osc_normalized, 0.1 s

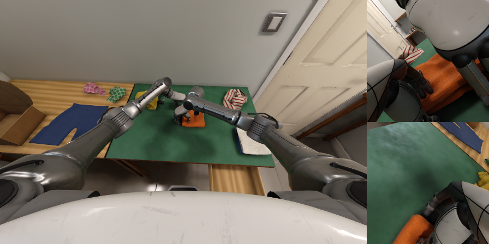R 581 1 821, 0 -20 -98, -1 98 -20, 41, tips 14 22 134, 25 79 135, 7 79 135, -11 80 131. L 695 0 822, 0 -20 -98, 0 98 -20, 41, tips 14 -22 134, 25 -80 136, 6 -79 135, -11 -79 132. Base. Head 0 56. Camera 127 0 1497, 56 0 -83, 0 -100 0

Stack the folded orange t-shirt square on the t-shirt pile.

[0.000, 0.000, 0.000, 0.000, 0.000, 0.000, 0.17, 0.000, 0.000, 0.000, 0.000, 0.000, 0.000, 0.000, 0.000, 0.000, 0.000, 0.000, 0.000, 0.000, 0.000, 0.000, 0.000, 0.000, 0.000, 0.19, 0.000, 0.000, 0.000, 0.000, 0.000, 0.000, 0.000, 0.000, 0.000, 0.000, 0.000, 0.000, 0.000, 0.000, 0.000, 0.000, 0.000]
